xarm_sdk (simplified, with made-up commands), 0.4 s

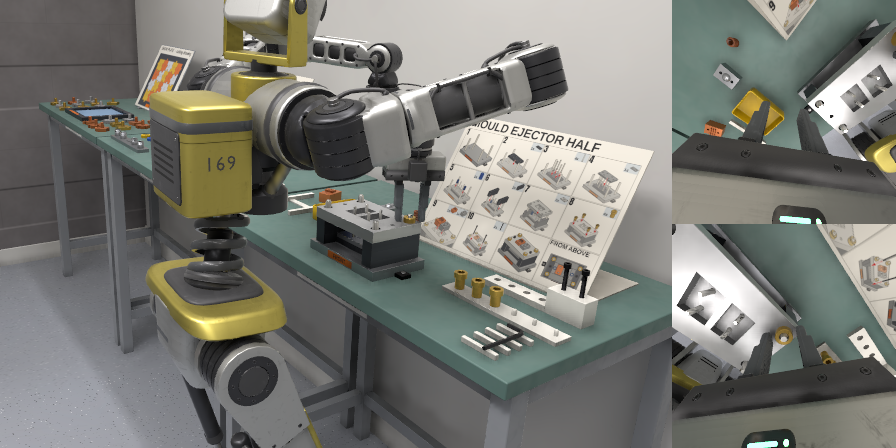R 348 -10 108, 0 0 -100, 90 -44 0, 34. L 403 181 177, 0 0 -100, -83 -56 0, 39. Base. Camera -422 -959 488, 51 80 -32, 85 -52 4
right.set_servo_cartesian([347.6, -10.3, 107.9, 179.8, 0.1, 63.9])
right.set_gripper_position(263)
left.set_servo_cartesian([402.8, 181.0, 176.6, -179.9, -0.3, -56.2])
left.set_gripper_position(303)
base.move(0.0, 0.0, 0.0)

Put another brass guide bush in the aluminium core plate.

right.set_servo_cartesian([349.9, -32.3, 131.9, 179.8, 0.1, 63.9])
left.set_servo_cartesian([402.8, 181.0, 176.7, -179.9, -0.3, -56.2])
base.move(-0.2, -0.1, 0.0)
